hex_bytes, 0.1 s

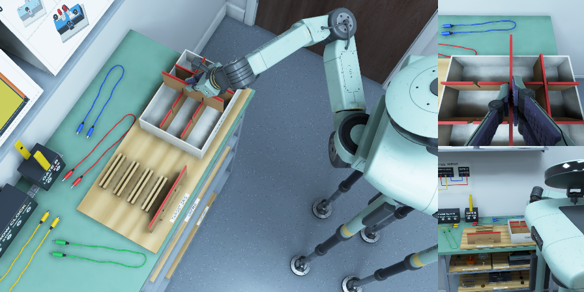R -18 1337 740, -52 81 28, 47 0 88, 3. Base. Camera 1489, 5 93 38, 100 -5 0

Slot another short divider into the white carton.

7F2800815800800800FFF800800800
